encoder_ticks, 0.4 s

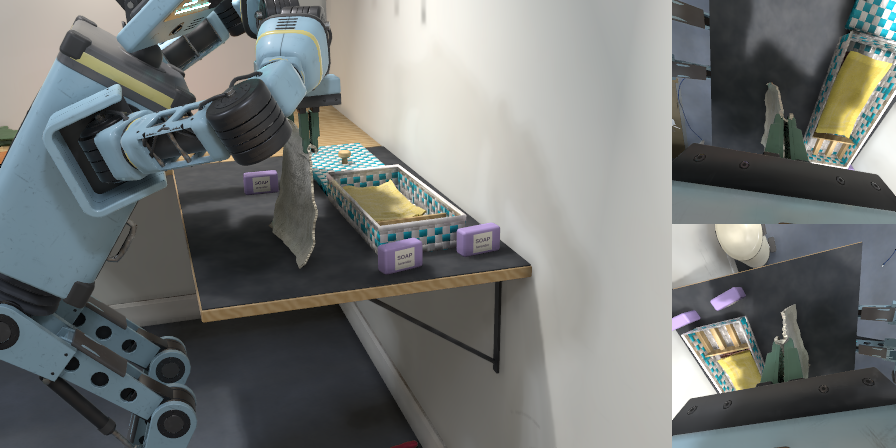R joints 144 56 -81 119 113 -106 -24, 414 -252 230, 1 0 -100, -100 -2 -1, 4. L joints 155 8 -93 96 -60 89 -3, 411 -34 233, 0 0 -100, 100 1 0, 4. Torso joints 306. Base. Camera 134 -1670 590, 21 92 -33, 97 -23 -4
3687,2682,1128,3403,3336,837,1780,4,3807,2144,995,3141,1371,3062,2019,4,306,0,0,2048

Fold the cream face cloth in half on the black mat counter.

3702,2522,1132,3251,3330,823,1793,0,3810,2236,997,3102,1371,3131,1908,5,306,0,0,2048
